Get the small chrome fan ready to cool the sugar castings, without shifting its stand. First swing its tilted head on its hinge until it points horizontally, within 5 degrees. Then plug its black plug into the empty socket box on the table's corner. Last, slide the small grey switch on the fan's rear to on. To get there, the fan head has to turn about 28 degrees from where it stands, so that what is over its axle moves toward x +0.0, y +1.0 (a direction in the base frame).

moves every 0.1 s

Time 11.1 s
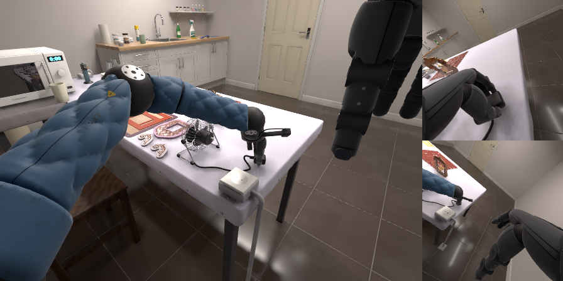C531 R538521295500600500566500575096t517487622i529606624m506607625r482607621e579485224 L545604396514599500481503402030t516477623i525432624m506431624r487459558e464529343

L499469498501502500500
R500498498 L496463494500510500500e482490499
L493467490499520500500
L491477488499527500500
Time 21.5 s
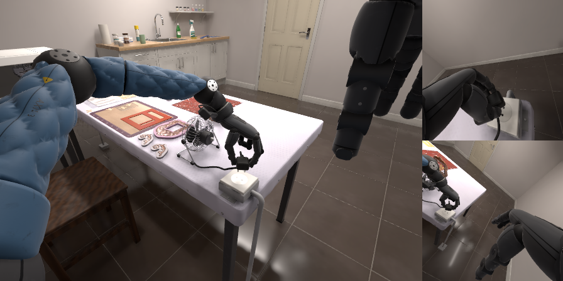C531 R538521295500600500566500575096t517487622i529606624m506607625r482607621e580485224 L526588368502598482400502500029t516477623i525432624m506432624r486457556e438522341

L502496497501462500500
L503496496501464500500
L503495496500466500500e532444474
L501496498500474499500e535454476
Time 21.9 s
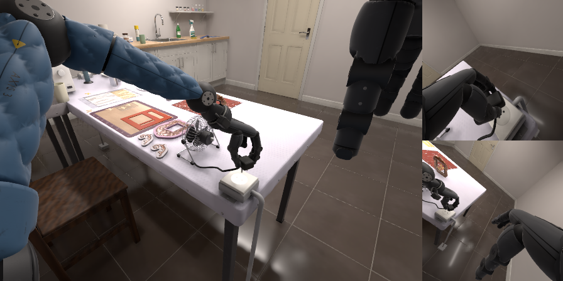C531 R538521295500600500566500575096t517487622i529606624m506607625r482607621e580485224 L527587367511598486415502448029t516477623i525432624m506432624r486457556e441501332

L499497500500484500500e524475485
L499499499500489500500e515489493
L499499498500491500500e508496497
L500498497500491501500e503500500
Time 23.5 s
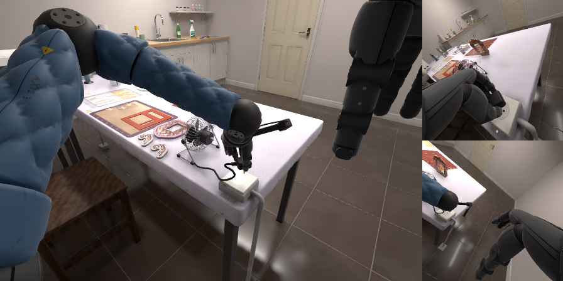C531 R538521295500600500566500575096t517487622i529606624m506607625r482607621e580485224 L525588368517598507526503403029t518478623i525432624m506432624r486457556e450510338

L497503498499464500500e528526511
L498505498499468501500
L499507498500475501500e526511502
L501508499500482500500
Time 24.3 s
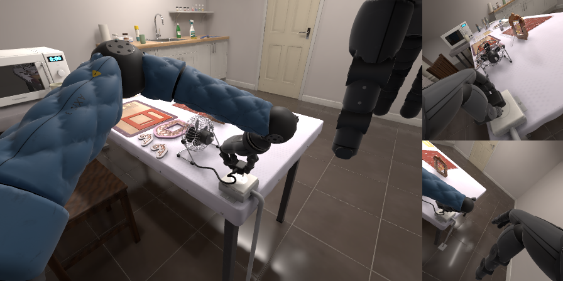C531 R538521295500600500566500575096t517487622i529606624m506607625r482607621e580485224 L524592368510598515574502433029t518478623i525432624m506432624r486457556e464519340

hold
L494498493499500501500
L487498488
L484499486499499501500
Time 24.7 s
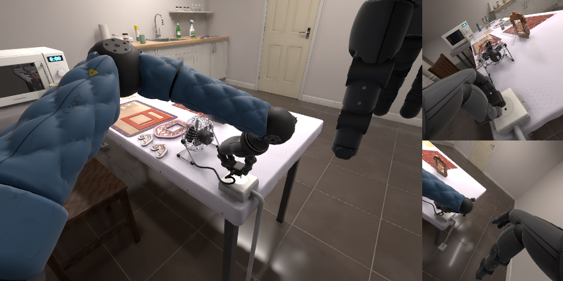C531 R538521295500600500566500575096t517487622i529606624m506607625r482607621e579485224 L521592366509599514574503433029t518478623i525432624m506432624r486457556e462519341

L485501486
L489503489
L495503493
L503501500500500500500
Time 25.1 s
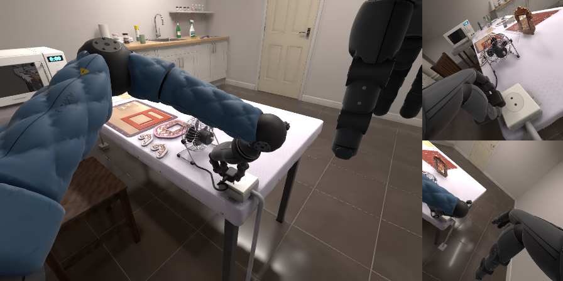C531 R538521295500600500566500575096t517487622i529606624m506607625r482607621e580485224 L516594362509599514574503433029t518478623i525432624m506432624r486457556e459518341

L509500505
L512499509
L513498510
L511497509
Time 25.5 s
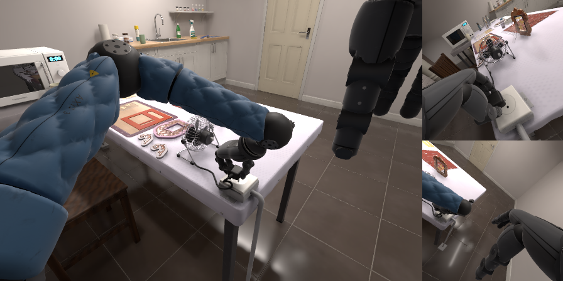C531 R538521295500600500566500575096t517487622i529606624m506607625r482607621e580485224 L521594366508599513574503433029t518478623i525432624m506432624r486457556e463519341

L509498506
L505498503
hold
hold
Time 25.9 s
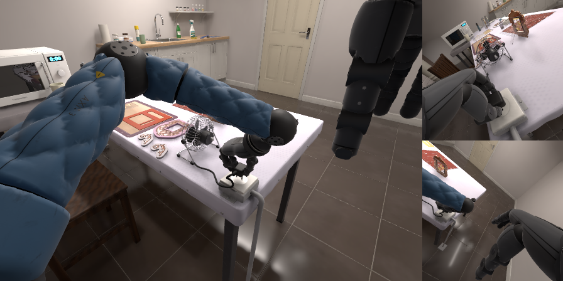C531 R538521295500600500566500575096t517487622i529606624m506607625r482607621e580485224 L523594368508599513574503433029t517478623i525432624m506432624r486457556e465519340

hold
L501499500502500499500
L501500500503499498500
L500501499
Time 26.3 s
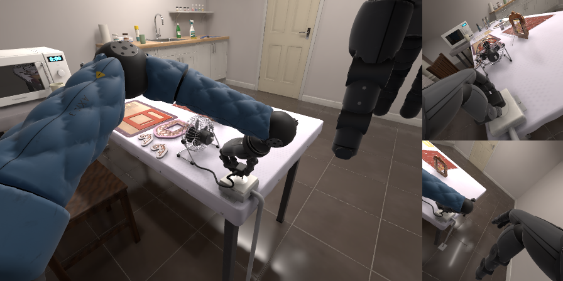C531 R538521295500600500566500575096t517487622i529606624m506607625r482607621e580485224 L524594368510598516574503433029t517478623i525432624m506432624r486457556e465520340

L500502499
L500503499
L500503499
L500504498e501507502
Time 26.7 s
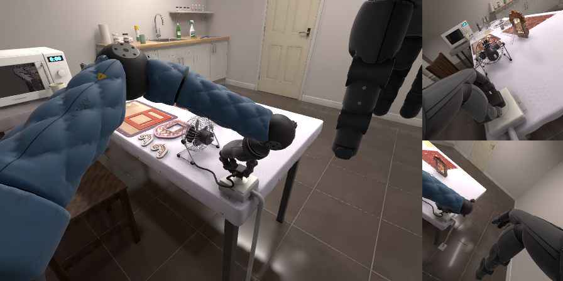C531 R538521295500600500566500575096t517487622i529606624m506607625r482607621e580486224 L523596368510598516574503433029t517478623i525432624m506432624r486457556e466520341

L500505499
L500505499500500500500
L500506499
hold
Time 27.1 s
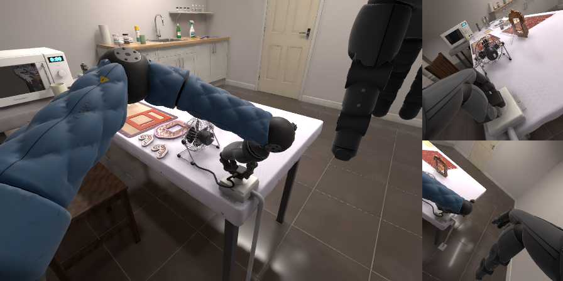C531 R538521295500600500566500575096t517487622i529606624m506607625r482607621e580486225 L524597369510598516574503433029t517478623i525432624m506432623r486457556e466522342

hold
L500509499
L500513499
L500515499
L500514499t504461484i498521493m500518493e503512503
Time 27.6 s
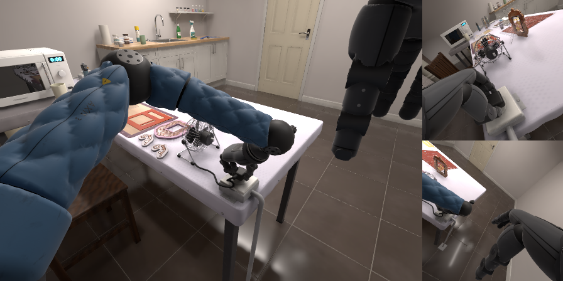C531 R539521295500600500566500575096t517487622i529606624m506607625r482607621e580486225 L524599369510598516574503433029t517478623i525432624m506432623r486457556e467523342

L500517499e504513503
L500519499e503513503
L500518499
hold
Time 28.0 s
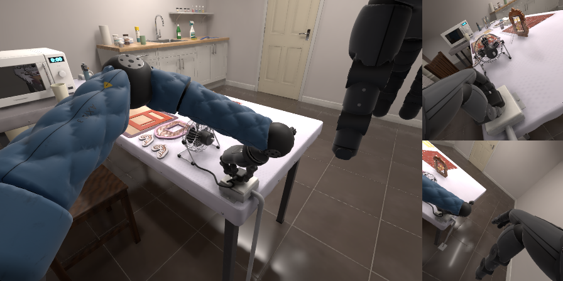C531 R539521296500600500566500575096t517487622i529606624m506607625r482607621e580486225 L524600369511598517575504433029t516477623i525432624m506432623r486457556e467525343

L500512500
L500507500
L500501500
L500498499
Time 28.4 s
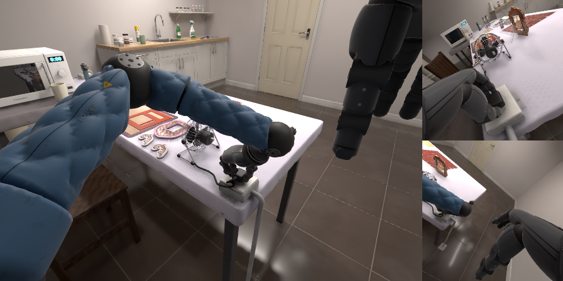C531 R539521296500600500566500575096t517487622i529606624m506607625r482607621e580486225 L524600369510598516575503433029t516477623i525432624m506432623r486457556e466525342

L500498499
hold
hold
hold
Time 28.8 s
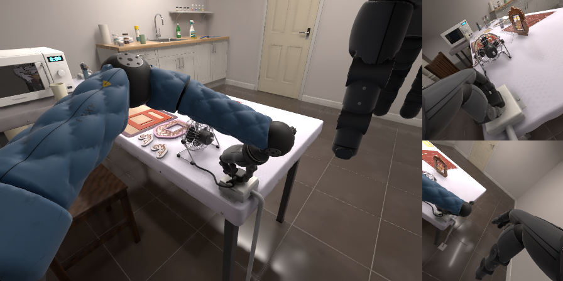C531 R538521295500600500566500575096t517487622i529606624m506607625r482607621e580486224 L524599368510598516575503433029t516477623i525432624m506432623r486457556e466524342

Lt504469490i499516495m500514495
Lt501489498i500506499m500505499
Lt500501500i500499500m500499500
Lt500501500
Lt500501500i500498500m500498500
L500499499t500501500i500498500m500498500
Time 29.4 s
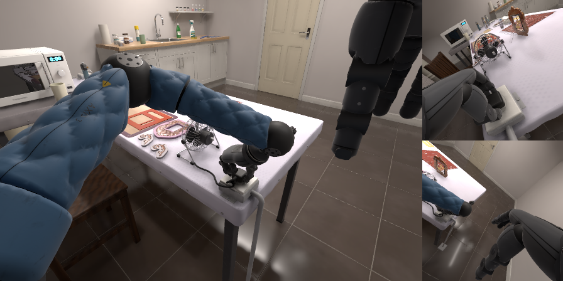C531 R538521295500600500566500575096t517487622i529606624m506607625r482607621e580485224 L524599368510598516574503433035t516480623i526429625m506429624r486457556e466524342

Lt500505500i501494500m500494500r500501502
Lt501511500i501489500m500488501r500501505
Lt501512500i501487500m500486501r500501505
Lt501508500i501491500m500491501r500501505
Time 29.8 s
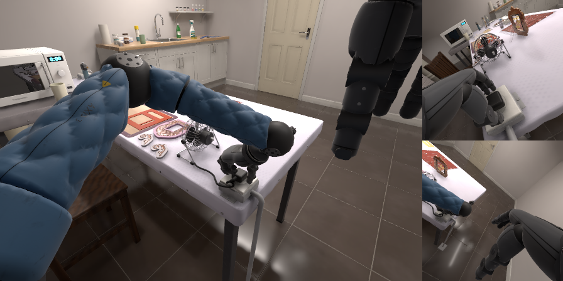C531 R538521295500600500566500575096t517487622i529606624m506607625r482607621e580485224 L524599368510598516574503433057t517491623i527417625m506417625r487458561e466524342

Lm500496500r500501505
Lr500501505
hold
Lt500499501
hold
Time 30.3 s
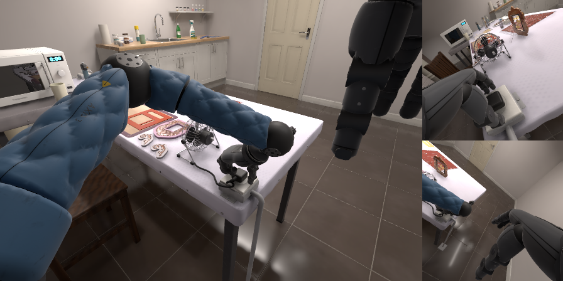C531 R538521295500600500566500575096t517487622i529606624m506607625r482607621e580485224 L524600368510598516574503433061t517492624i527415625m506415625r487459566e466524342

Lt500499500
L500496499
L500484499500502501500
L500471500499505502500
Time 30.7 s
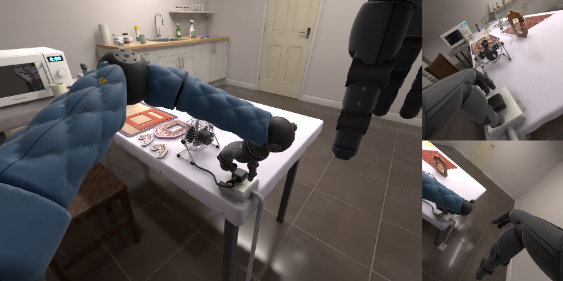C531 R538521295500600500566500575096t517487622i529606624m506607625r482607621e580485224 L524595368509598515573504431060t517491623i527415625m506415625r487459566e465523341

L498464504498512505500
L496464509497519509500
L495476514497524512500
L494489518498527514500
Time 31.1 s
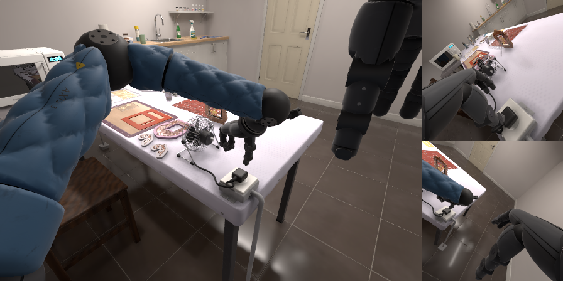C531 R538521295500600500566500575096t517487622i529606624m506607625r482607621e580485224 L522583374499600510548509413060t517491623i527415625m506415625r487459566e460516340

L493496519498528515500
L493496518499528515500e490501501
L493496517499527515500e488504502
L493496517498527515500e489502501
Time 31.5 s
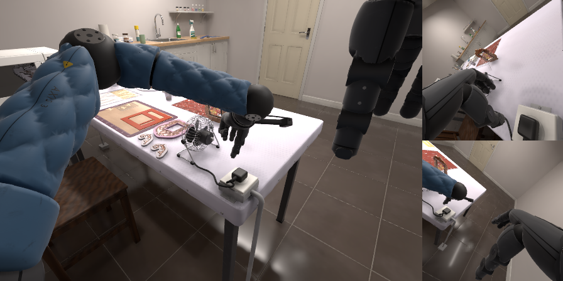C531 R538521295500600500566500575096t517487622i529606624m506607625r482607621e580485224 L518582382480597511505513401060t517491623i527415625m506415625r487459566e454515340

L493496518498528515500
L493496517499528514500
L493497517499528514500
L492498517499527514500
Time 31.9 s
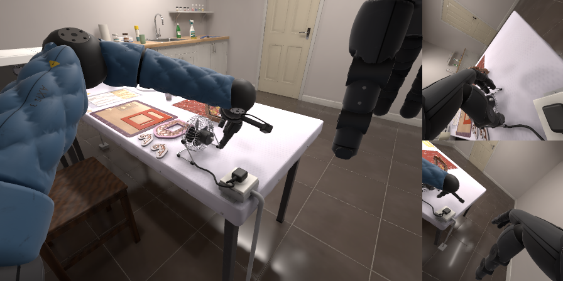C531 R538521295500600500566500575096t517487622i529606624m506607625r482607621e580485224 L514581391465591521461506408060t517491623i527415625m506415625r487459566e448515340

L489504517500525513500
L485511516501522511500
L486513512502515507500
L489511508502509504500
